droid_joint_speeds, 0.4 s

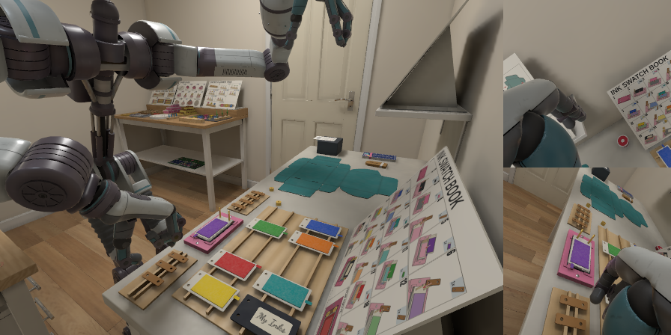R joints 84 73 -85 124 90 -43 -34, 508 -224 67, 1 0 -100, 24 97 0, 33, tips 23 21 139, 24 95 140, 8 54 93. L joints 103 52 -45 118 68 -105 51, 660 240 496, 0 0 -100, -100 0 0, 119, tips 22 14 152, 30 -130 154, 6 -130 154. Torso joints 481. Base. Camera 906 -455 412, -51 78 -36, 84 54 -2

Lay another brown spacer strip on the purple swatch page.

[-0.07, -0.08, 0.01, -0.20, 0.34, -0.18, -0.72, 0.71, 0.000, 0.000, 0.000, 0.000, 0.000, 0.000, 0.000, 0.000, 0.000, 0.00, 0.00, 0.00, 0.00, 0.00, 0.00, 0.00, 0.00, 0.000, 0.000, 0.000, 0.000, 0.000, 0.000, 0.000, 0.000, 0.000, 0.000, 0.000, 0.000, 0.000]
